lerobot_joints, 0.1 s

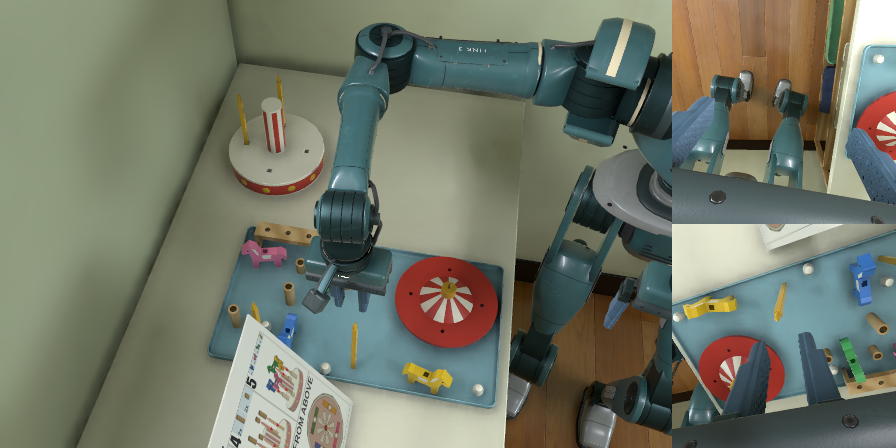R joints 99 76 -97 92 -85 92 8, 435 -449 1004, -2 5 -100, 14 -99 -5, 25. L joints 100 8 -85 102 -79 94 -85, 349 -46 1060, 0 0 -100, 0 -100 0, 110. Torso joints 415. Base. Camera 877 -272 1870, -53 -24 -82, -40 91 -1
{"right_j1.pos": 98.9, "right_j2.pos": 75.7, "right_j3.pos": -96.9, "right_j4.pos": 91.9, "right_j5.pos": -84.6, "right_j6.pos": 91.8, "right_j7.pos": 8.1, "right_grip.pos": 23, "left_j1.pos": 100.1, "left_j2.pos": 8.1, "left_j3.pos": -85.5, "left_j4.pos": 102.2, "left_j5.pos": -79.0, "left_j6.pos": 93.7, "left_j7.pos": -85.2, "left_grip.pos": 100, "t1.pos": 414.9, "forward.pos": 0.0, "left.pos": 0.0, "turn_left.pos": 0.0}

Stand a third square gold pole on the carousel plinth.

{"right_j1.pos": 98.2, "right_j2.pos": 73.2, "right_j3.pos": -97.4, "right_j4.pos": 92.5, "right_j5.pos": -87.6, "right_j6.pos": 90.9, "right_j7.pos": 6.5, "right_grip.pos": 23, "left_j1.pos": 100.1, "left_j2.pos": 8.1, "left_j3.pos": -85.5, "left_j4.pos": 102.1, "left_j5.pos": -79.0, "left_j6.pos": 93.7, "left_j7.pos": -85.2, "left_grip.pos": 100, "t1.pos": 414.9, "forward.pos": 0.0, "left.pos": -0.2, "turn_left.pos": 0.0}
